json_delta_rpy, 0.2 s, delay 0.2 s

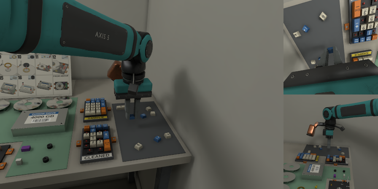R 649 116 54, 1 0 -100, -79 62 -1, 16. Camera 255 -191 379, 74 51 -45, 60 -80 7

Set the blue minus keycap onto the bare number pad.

{"arm": {"position": {"x": -21.5, "y": 8.2, "z": -6.0}, "grip": 0.00}}
